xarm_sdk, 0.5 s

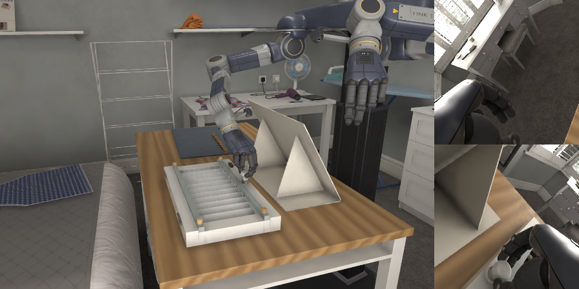R 448 33 82, -1 -1 -100, -13 99 -1, 21, tips 15 28 124, 24 65 126, 6 64 125, -10 42 56, -22 42 51. L 398 379 327, 0 0 -100, -70 -71 0, 21, tips 14 -29 124, 24 -65 126, 6 -65 125, -10 -40 66, -21 -39 60. Base. Camera 966 837 490, -44 -84 -31, -88 47 -2
right.set_servo_cartesian([447.8, 32.9, 81.8, -179.7, -0.8, -172.5])
right.set_gripper_position(186)
right.move_thumb(15.1, 28.3, 124.3)
right.move_index(24.0, 64.7, 125.6)
right.move_middle(6.4, 63.9, 124.8)
right.move_ring(-10.1, 41.8, 56.4)
right.move_little(-21.9, 41.9, 51.2)
left.set_servo_cartesian([397.9, 378.6, 326.8, 180.0, 0.0, -44.7])
left.set_gripper_position(190)
left.move_thumb(14.5, -28.9, 124.3)
left.move_index(23.6, -65.5, 125.6)
left.move_middle(6.2, -65.1, 125.4)
left.move_ring(-9.9, -40.2, 66.1)
left.move_little(-21.0, -39.2, 59.9)
base.move(0.0, 0.0, 0.0)

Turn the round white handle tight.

right.set_servo_cartesian([446.3, 33.3, 81.2, -179.7, -0.1, -180.5])
right.set_gripper_position(56)
right.move_thumb(18.9, 45.2, 119.2)
right.move_index(22.4, 55.9, 123.3)
right.move_middle(6.1, 57.0, 122.2)
right.move_ring(-10.5, 41.4, 57.0)
right.move_little(-21.5, 42.1, 50.9)
left.set_servo_cartesian([398.5, 379.0, 326.4, 180.0, 0.1, -44.7])
left.set_gripper_position(191)
left.move_thumb(14.6, -28.8, 124.3)
left.move_index(23.5, -65.4, 125.6)
left.move_middle(6.2, -65.2, 125.4)
left.move_ring(-9.9, -40.2, 65.6)
left.move_little(-20.7, -39.2, 60.0)
base.move(0.0, 0.1, 0.0)
